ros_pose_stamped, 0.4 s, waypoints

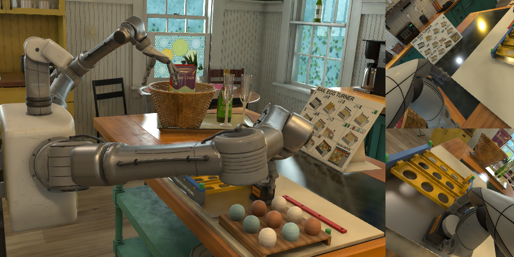R 661 -198 65, 1 -1 -100, 2 100 0, 43, tips 14 20 134, 26 79 135, 7 80 134, -11 46 60. L 542 361 295, 0 0 -100, -94 34 0, 104, tips 9 10 133, 25 -112 135, 6 -113 135, -11 -113 131. Base. Camera -71 -1136 561, 44 86 -27, 89 -44 4
right_pose: {position: {x: 0.6605, y: -0.1983, z: 0.0649}, orientation: {x: 0.012, y: 1.000, z: -0.003, w: 0.005}}
right_gripper: {position: 0.0433}
right_thumb: {thumb_x: 0.0136, thumb_y: 0.0200, thumb_z: 0.1340}
right_index: {index_x: 0.0258, index_y: 0.0793, index_z: 0.1351}
right_middle: {middle_x: 0.0073, middle_y: 0.0797, middle_z: 0.1345}
right_ring: {ring_x: -0.0107, ring_y: 0.0462, ring_z: 0.0603}
left_pose: {position: {x: 0.5418, y: 0.3606, z: 0.2954}, orientation: {x: 0.576, y: -0.818, z: 0.002, w: 0.001}}
left_gripper: {position: 0.1037}
left_thumb: {thumb_x: 0.0088, thumb_y: 0.0100, thumb_z: 0.1331}
left_index: {index_x: 0.0249, index_y: -0.1124, index_z: 0.1349}
left_middle: {middle_x: 0.0065, middle_y: -0.1126, middle_z: 0.1353}
left_ring: {ring_x: -0.0113, ring_y: -0.1132, ring_z: 0.1313}
base: {forward: 0.0000, left: 0.0000, turn_left: 0.000}

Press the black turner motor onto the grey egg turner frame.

right_pose: {position: {x: 0.6614, y: -0.1986, z: 0.0694}, orientation: {x: 0.012, y: 1.000, z: -0.003, w: 0.002}}
right_gripper: {position: 0.0288}
right_thumb: {thumb_x: 0.0186, thumb_y: 0.0644, thumb_z: 0.1180}
right_index: {index_x: 0.0237, index_y: 0.0571, index_z: 0.1292}
right_middle: {middle_x: 0.0061, middle_y: 0.0584, middle_z: 0.1270}
right_ring: {ring_x: -0.0106, ring_y: 0.0459, ring_z: 0.0604}
left_pose: {position: {x: 0.5435, y: 0.3600, z: 0.2954}, orientation: {x: 0.576, y: -0.818, z: 0.001, w: 0.001}}
